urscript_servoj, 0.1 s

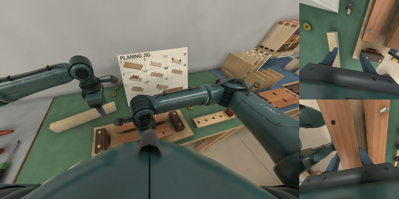R joints 74 12 -93 118 73 -92 1, 278 23 71, 0 0 -100, 96 27 0, 55. L joints 76 55 -78 120 83 -94 -12, 393 218 131, 1 1 -100, -96 -26 -1, 68. Torso joints 436. Base. Head 0 49. Camera 107 0 511, 66 0 -75, 0 -100 0
servoj([1.2846, 0.2016, -1.6190, 2.0578, 1.2736, -1.6049, 0.0182]) # right
rq_move(127) # right
servoj([1.3336, 0.9684, -1.3672, 2.0885, 1.4419, -1.6493, -0.2036]) # left
rq_move(97) # left
set_torso([0.436])
set_base([0.000, 0.000, 0.0000])
set_head([-0.0007, 0.8507])

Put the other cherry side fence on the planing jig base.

servoj([1.2705, 0.2028, -1.6665, 2.0397, 1.2374, -1.5624, 0.0137]) # right
rq_move(150) # right
servoj([1.3348, 0.9684, -1.3663, 2.0891, 1.4434, -1.6507, -0.2031]) # left
